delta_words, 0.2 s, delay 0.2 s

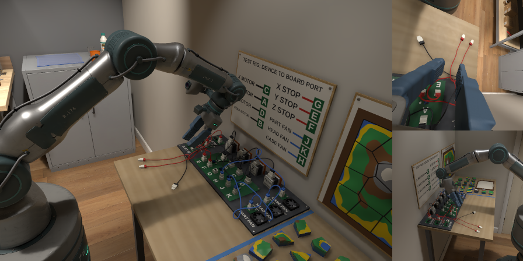R -8 505 839, -58 81 -3, -34 -21 92, 29. Base. Camera 628, 2 49 87, 100 -5 0

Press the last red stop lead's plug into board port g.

R left 109 down 45 near 14 tipnear 7 cw 3 tipleft 21 B500500500
